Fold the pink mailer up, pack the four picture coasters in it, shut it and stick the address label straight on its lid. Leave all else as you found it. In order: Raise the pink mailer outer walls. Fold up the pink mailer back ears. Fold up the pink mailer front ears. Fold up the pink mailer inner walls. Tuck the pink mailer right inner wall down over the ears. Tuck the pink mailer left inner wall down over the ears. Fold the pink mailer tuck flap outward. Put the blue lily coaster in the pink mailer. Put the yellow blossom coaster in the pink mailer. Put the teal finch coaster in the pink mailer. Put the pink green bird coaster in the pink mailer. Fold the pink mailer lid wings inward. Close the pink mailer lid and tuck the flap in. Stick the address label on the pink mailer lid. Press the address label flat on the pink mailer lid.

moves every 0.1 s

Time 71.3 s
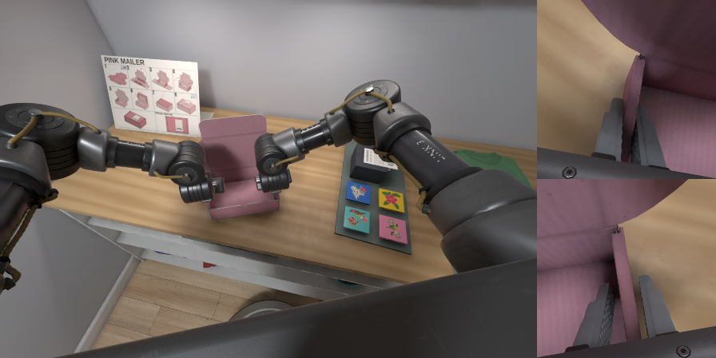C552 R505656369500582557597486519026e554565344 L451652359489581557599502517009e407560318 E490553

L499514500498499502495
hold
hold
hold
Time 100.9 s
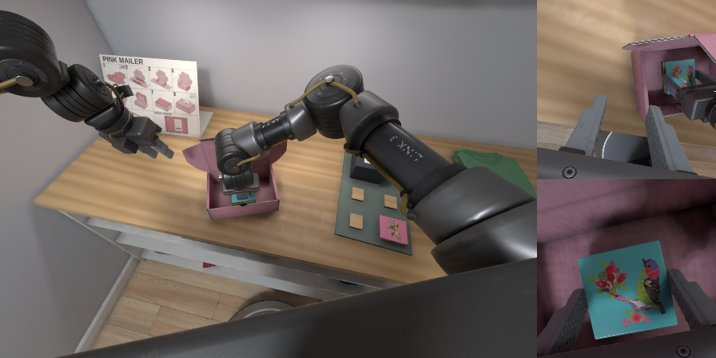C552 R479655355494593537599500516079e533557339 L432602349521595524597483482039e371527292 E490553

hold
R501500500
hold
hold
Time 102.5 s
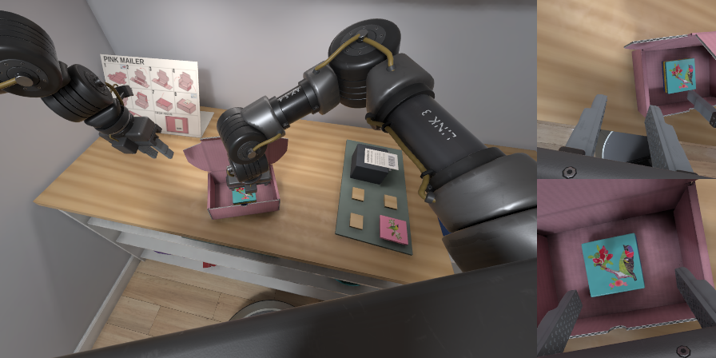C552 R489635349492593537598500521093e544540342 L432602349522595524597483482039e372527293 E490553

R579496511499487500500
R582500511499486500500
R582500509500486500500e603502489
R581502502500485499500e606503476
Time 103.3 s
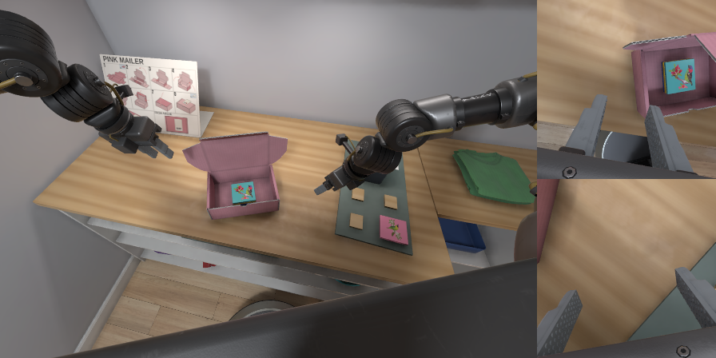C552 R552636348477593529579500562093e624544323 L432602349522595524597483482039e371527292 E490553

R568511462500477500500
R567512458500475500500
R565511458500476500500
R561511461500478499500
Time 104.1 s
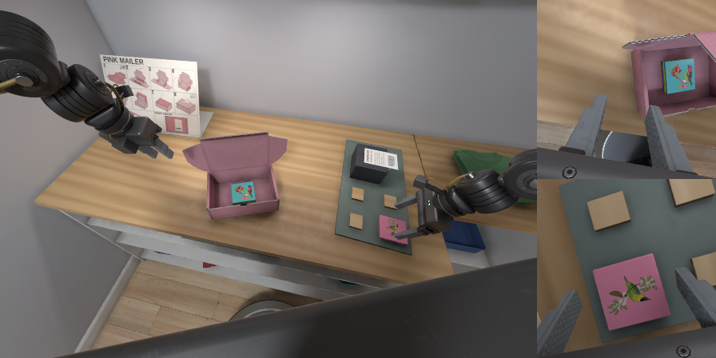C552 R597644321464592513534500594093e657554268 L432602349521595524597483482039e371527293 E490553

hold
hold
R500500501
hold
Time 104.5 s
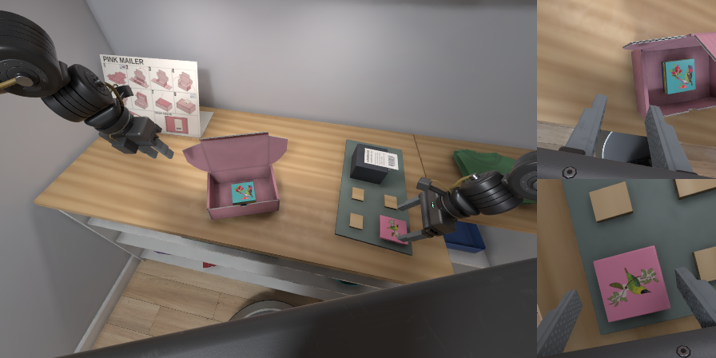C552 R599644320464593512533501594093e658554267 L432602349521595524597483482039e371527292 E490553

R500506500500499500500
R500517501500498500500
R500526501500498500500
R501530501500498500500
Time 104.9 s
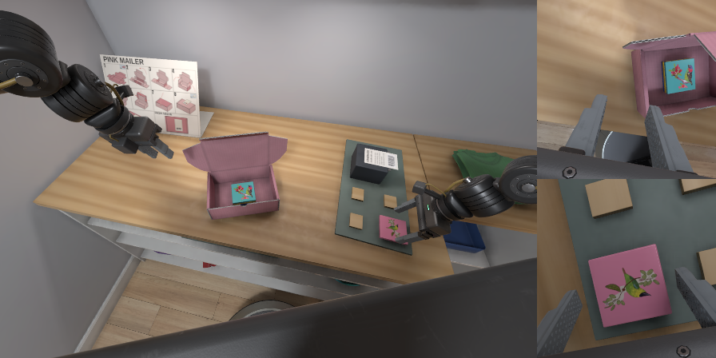C552 R599651320464593511531501595093e656555272 L432602349521595524597483482039e371527292 E490553

R500524500
R500512500501499500500
hold
hold
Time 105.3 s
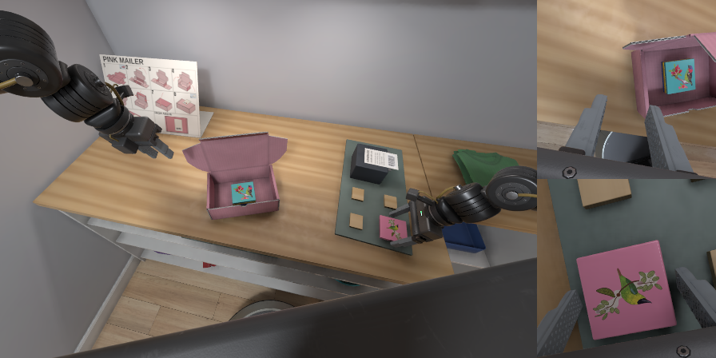C552 R599656320464593511530500595093e656555274 L432602349521595524597483482039e371527292 E490553

R500499500500500500493
hold
hold
R500500500500500500493
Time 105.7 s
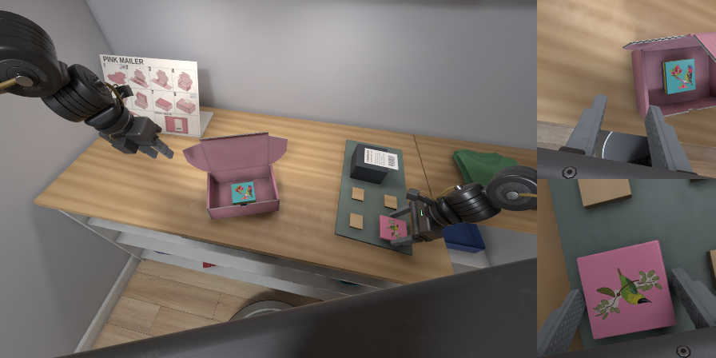C552 R599656320464593511530500595086e656555274 L432602349521595524597483482039e371527292 E490553

hold
R500500499500500500493
hold
R500500500500500500493
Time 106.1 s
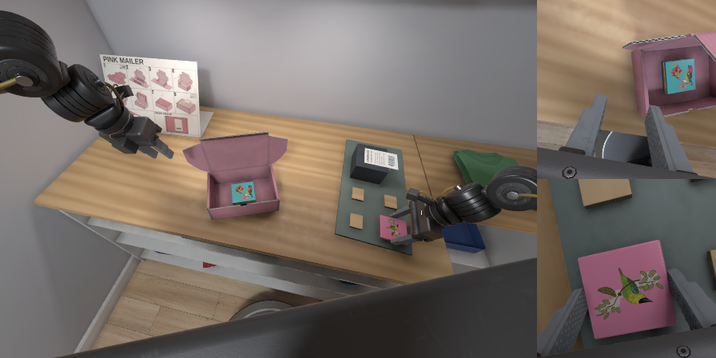C552 R599656320464593511530500596079e656555274 L432602349521595524597483482039e371527292 E490553

hold
hold
R499482500
R496464502500501500500
R483454510500506500500
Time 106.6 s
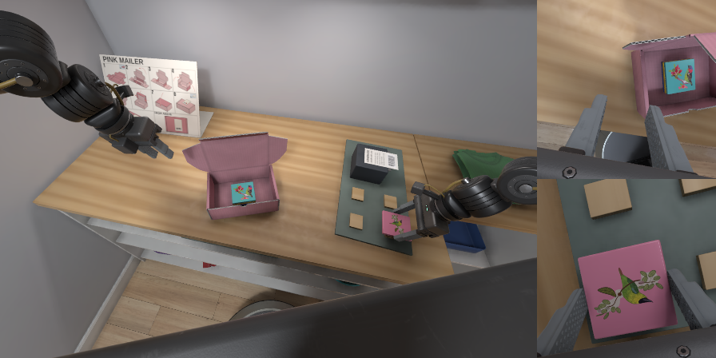C552 R598647321464593512531500595079e657554270 L432602349521595524597483482039e371527292 E490553

R466458520500512500500
R448471531499518499500
R438485538499522500500
R433492542500523500500
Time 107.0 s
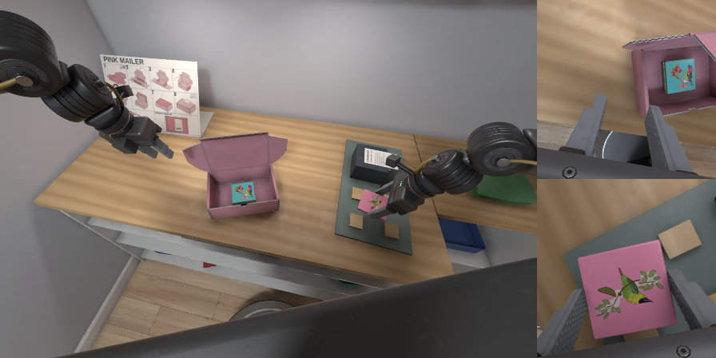C552 R577637334469593520555500584079e651551288 L432602349521595524597483482039e371527292 E490553

R432493541501524500500
R432493537501524500500
R432493533500524501500
R430494528500522501500
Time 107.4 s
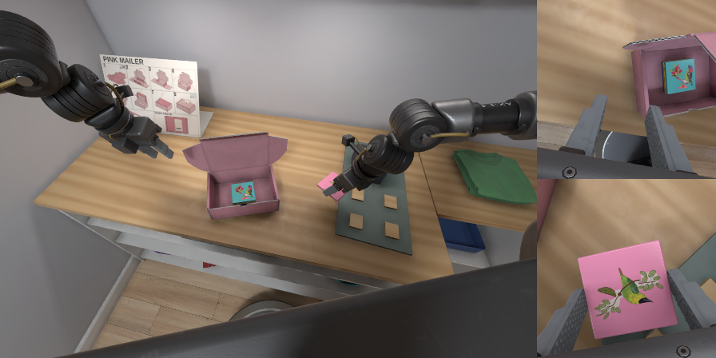C552 R549634349477593529579501562079e627548321 L432602349521595524597483482039e371527292 E490553

R427495522500521500500e406487560
R426497512501519500500e401486548
R426498504501517500500
R426499496500515500500
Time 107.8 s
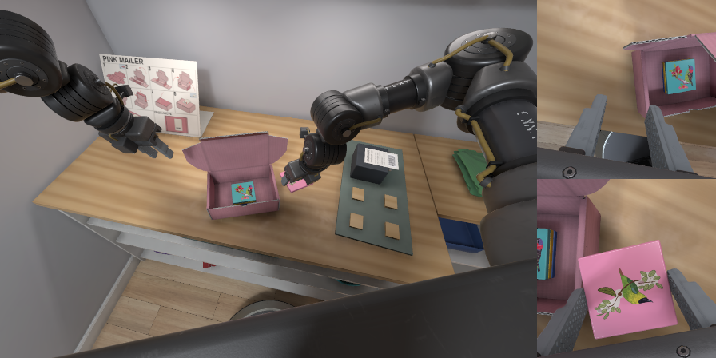C552 R520633353485593534592500540079e588543341 L432601349521595524597483482039e371527292 E490553

R427500492500514500500e405496512
R427501490500513500500e402487501
R430503490500513500500e408490492
R438511492500511500500
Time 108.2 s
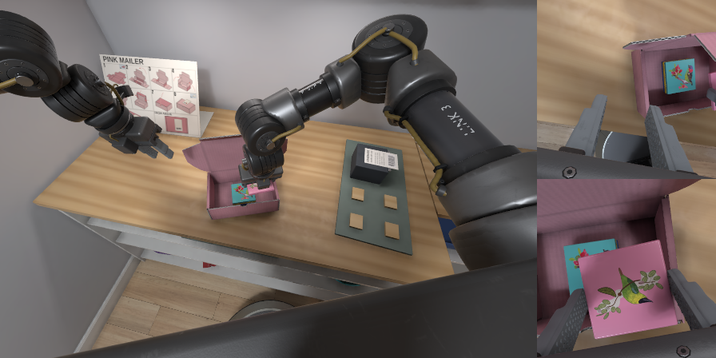C552 R491634350492593536598500522079e550540343 L432602349521595524597483482039e371527292 E490553

R450522495500509501500
R470533506
R487538516501502501500
R498535517
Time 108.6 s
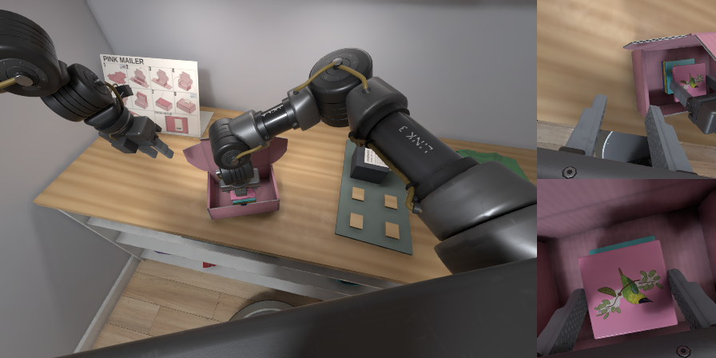C552 R479647353494593537599500515079e534550339 L432601349521595524597483482039e371527292 E490553

R500527511e503526500
R501515505e505516501
Re502507500
hold
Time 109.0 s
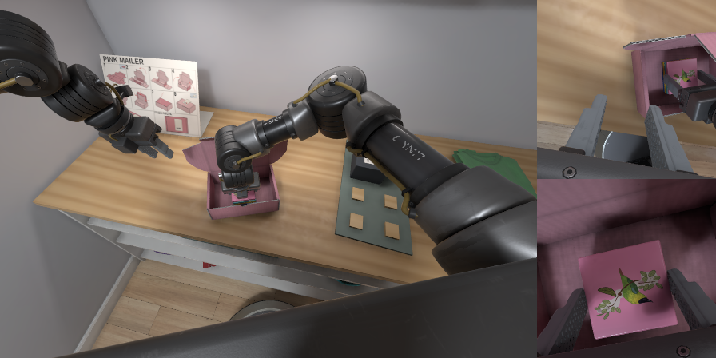C552 R479653355494593537599500516079e534557340 L432601349521595524597483482039e371527292 E490553

hold
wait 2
R501500500500500500514
hold
hold
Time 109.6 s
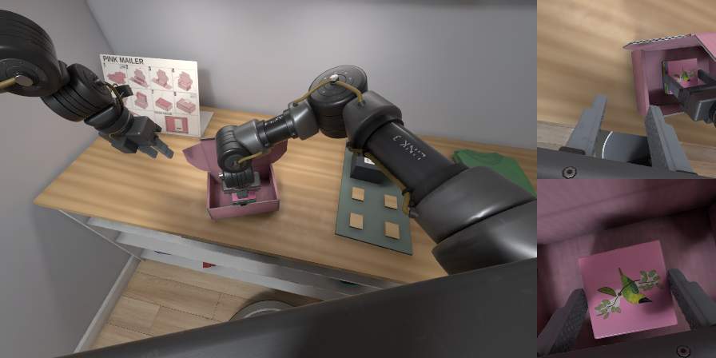C552 R479653355494593537599500515087e535557340 L432601349521595524597483482039e371527292 E490553

hold
hold
hold
R500497498
R501483490
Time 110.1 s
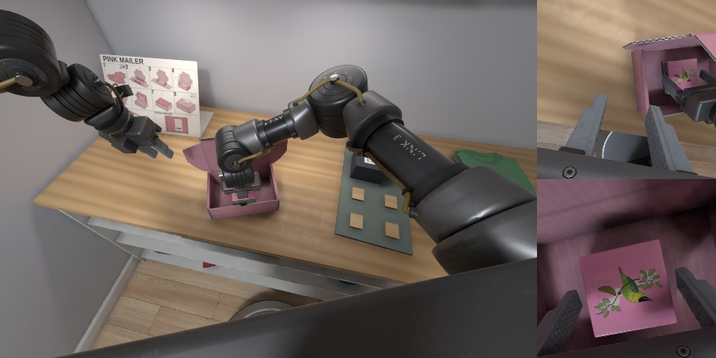C552 R479652354494593537599500516093e535557339 L432601349521595524597483482039e371527292 E490553

R503468482
R504459482500499500500e499461500
R508459488499498499493e502454499
R522457498497494497500e519454502
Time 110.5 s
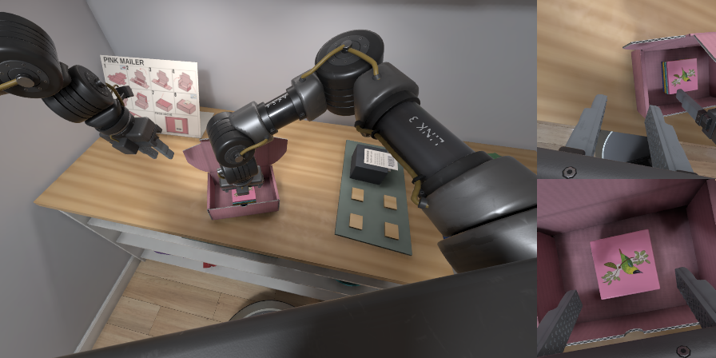C552 R482636349494593536598500518087e535544340 L432602349522595524597483482039e371527293 E490553

R539457505495489495500
R552455511494485494493
R558456514494481493500 L503500501500502501500
R554458519493472492493 L504499505500513504500
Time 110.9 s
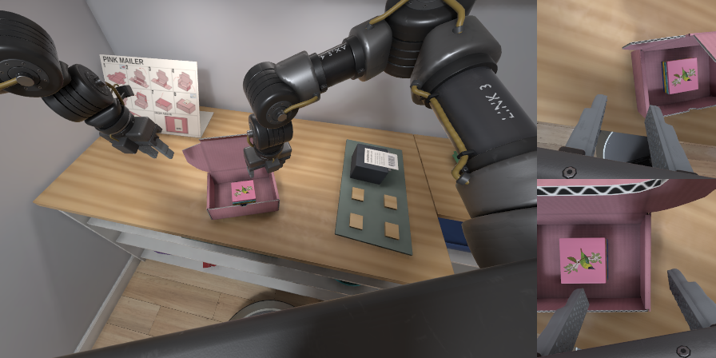C552 R502619353495596528591493540073e556528341 L432602349521595524596484479039e371527292 E490553

R546461525493462492500 L505500511501526507500
R530469530494453492493e545478491 L508500517501540510500
R518477534495448493500e523483492 L510501521501549513500
R509482535495445494493e505487495 L511500523501554514500
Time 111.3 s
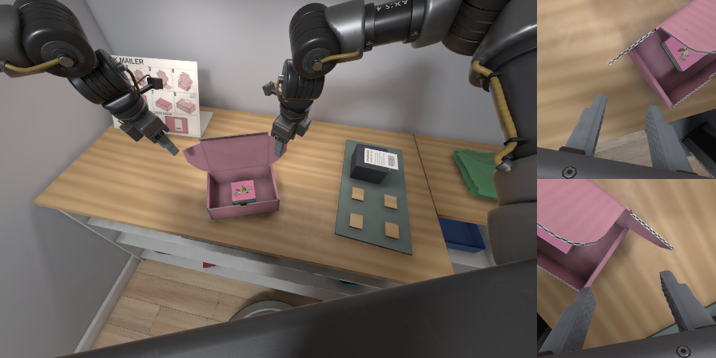C552 R513607365490598515546491588059e575518338 L435602356517598513570497429039e381523300 E490553

R505487534495447495500e493490497 L510502523501553514497
R502500530497453496493 L509512521501546512500
R500515524498462496500 L508525517501536509495
R499529514499478497493 L505535511501521505500
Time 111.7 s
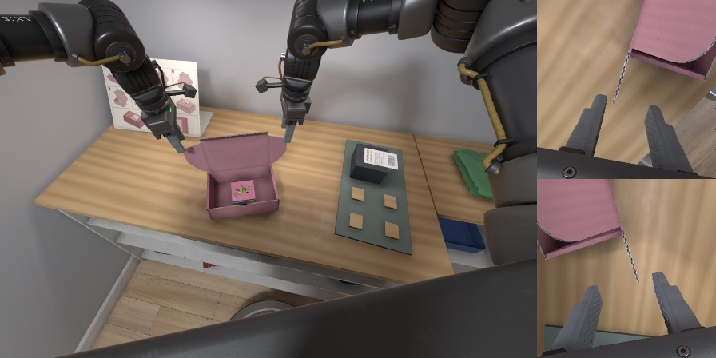C552 R514608376490599504488495599045e569517339 L439608364508599506519505402039e398521310 E490553

R497534506500491499500 L503537506
R498523501500498500493 L501524502
R499509500
R500500499501500500497 L501499499
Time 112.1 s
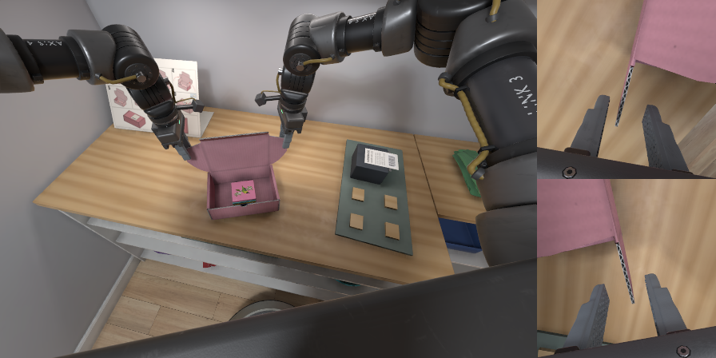C552 R514616377491600503484495599034e567523340 L440616365508599507516505401034e401527312 E490553

hold
hold
hold
hold
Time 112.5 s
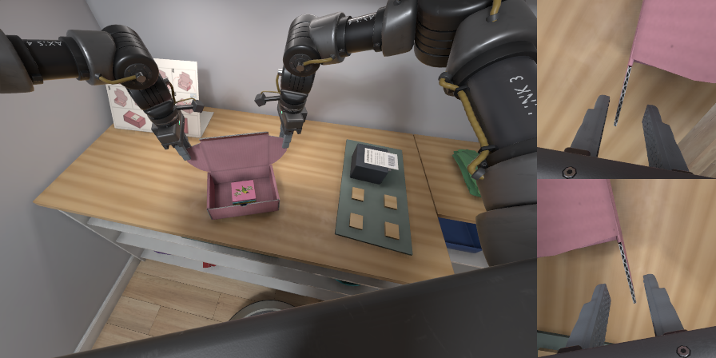C552 R514616377491600504484495599034e567523340 L440617365508599507516506401034e401527312 E490553

hold
hold
hold
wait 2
L500499500
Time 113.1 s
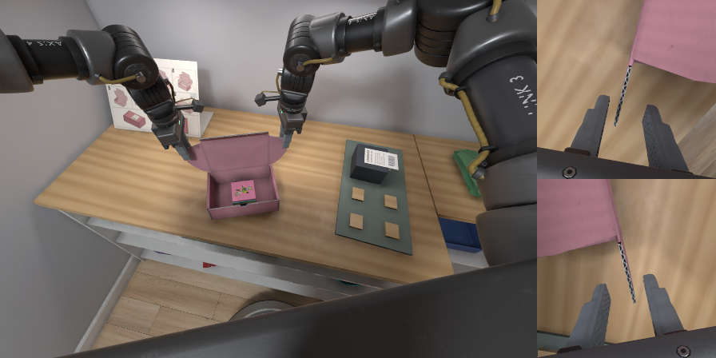C552 R514616377491599504484495599034e567523341 L440616365508599507516506401034e401527312 E490553

hold
hold
hold
R500500500500500500493 L501500500500500500493
hold
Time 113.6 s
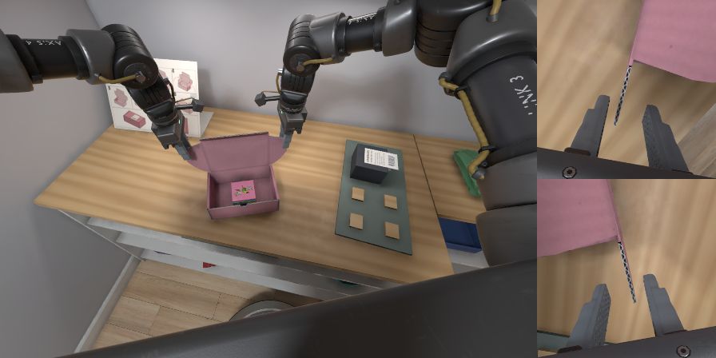C552 R514616377491599504484495599029e567523341 L440616365508599507516506401034e401527312 E490553

R500500499500500500493
L500500499500500500493
R500499500500500500493
L499500500500500500493
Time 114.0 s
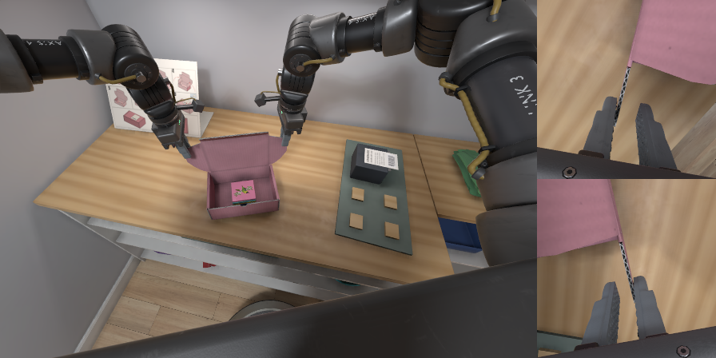C552 R513616377491599504484495599015e567523341 L440616365508599507516506401021e401527312 E490553

R500500500500500500494
L500500500500500500494
R500500499500500500497
L501500499500500500497
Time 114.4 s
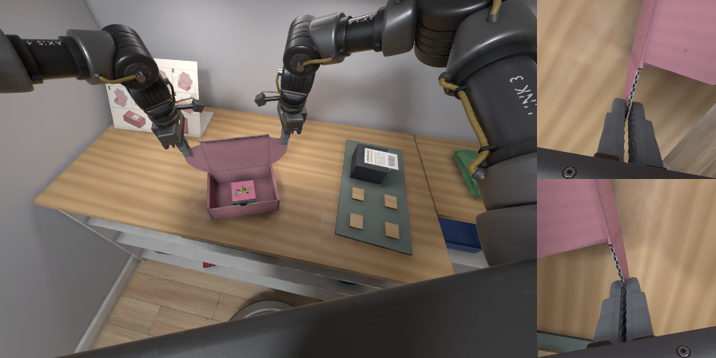C552 R514616377491600504484495599003e567523341 L440616365508599507516505401006e401527312 E490553

R500499500500500500497
hold
L500500500
L500500500500500500497
R500500499500503500500 L500500499500498500500
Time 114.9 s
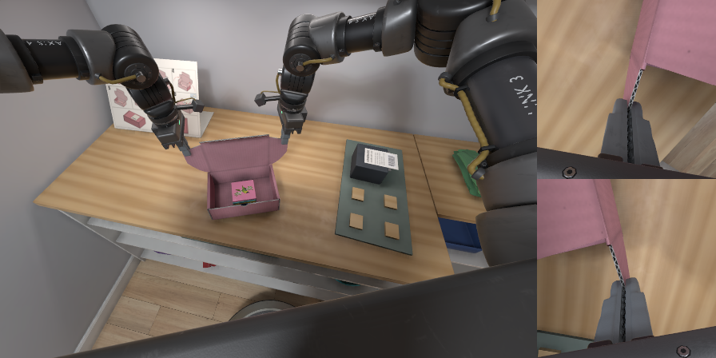C552 R514616377491600504484495599002e567523341 L440616365508599507516505401002e401527312 E490553

R500500495498516501500 L502500495499485500500
R500500489497531501500 L504500490497469499500e497502499
R497499484496544501500 L508500486497456498500
R493499481497553501500 L512499485497447499500
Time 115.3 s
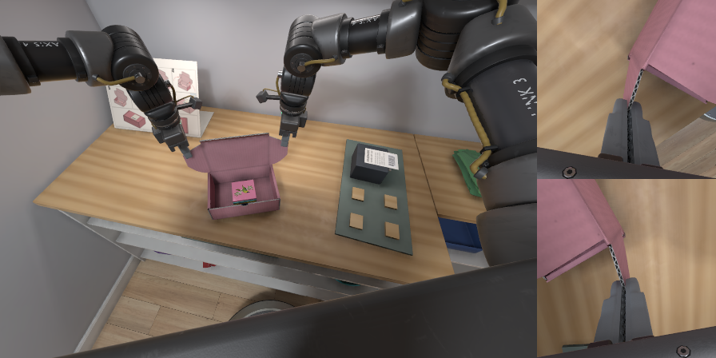C552 R513616373491600504521498598002e569525341 L441616362507600507551502414002e399528312 E490553

R488500479499557501500 L517500483499443499500
R485501478502557502500 L520501483503443499500
R483503478505556504500e490506502 L523503485506445498500e510499504
R482504479509553506500e485504501 L524505487510447498500e517493506
